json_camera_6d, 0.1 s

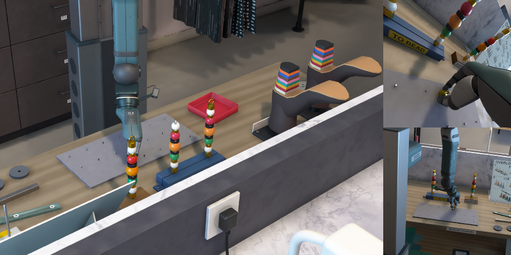R -164 81 1772, -10 84 53, 18 54 -82, 5, tips 15 32 124, 15 61 125, 7 43 70. Base. Camera 1048, 4 -84 -54
{"arm": {"position": [-0.164, 0.081, 1.772], "rotation": [0.979, -0.010, 0.204, 0.177, 0.537, -0.825], "gripper": 0.005, "thumb": [0.015, 0.032, 0.124], "index": [0.015, 0.061, 0.125], "middle": [0.007, 0.043, 0.070]}, "base": [0.000, 0.000, 0.000]}

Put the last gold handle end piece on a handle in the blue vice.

{"arm": {"position": [-0.165, 0.081, 1.772], "rotation": [0.983, -0.014, 0.183, 0.161, 0.542, -0.825], "gripper": 0.005, "thumb": [0.015, 0.032, 0.124], "index": [0.016, 0.062, 0.125], "middle": [0.007, 0.043, 0.071]}, "base": [0.000, 0.000, 0.000]}
